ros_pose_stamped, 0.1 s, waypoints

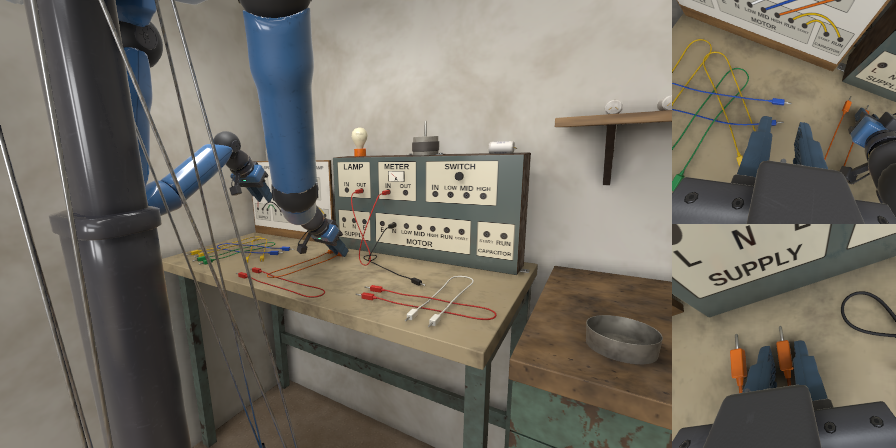R 587 61 19, 66 -10 -74, -15 -99 0, 23. L 443 250 212, 66 14 -74, 20 -98 0, 26. Base. Camera -366 -645 373, 78 59 -22, 59 -80 -5
right_pose: {position: {x: 0.5872, y: 0.0612, z: 0.0187}, orientation: {x: 0.931, y: -0.069, z: 0.359, w: 0.027}}
right_gripper: {position: 0.0227}
left_pose: {position: {x: 0.4434, y: 0.2497, z: 0.2123}, orientation: {x: -0.929, y: -0.092, z: -0.357, w: 0.037}}
left_gripper: {position: 0.0263}
base: {forward: 0.0000, left: 0.0000, turn_left: 0.000}

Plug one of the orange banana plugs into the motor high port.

right_pose: {position: {x: 0.5868, y: 0.0616, z: 0.0188}, orientation: {x: 0.931, y: -0.068, z: 0.358, w: 0.025}}
right_gripper: {position: 0.0000}
left_pose: {position: {x: 0.4432, y: 0.2496, z: 0.2124}, orientation: {x: -0.929, y: -0.092, z: -0.357, w: 0.037}}
base: {forward: 0.0005, left: 0.0000, turn_left: 0.000}
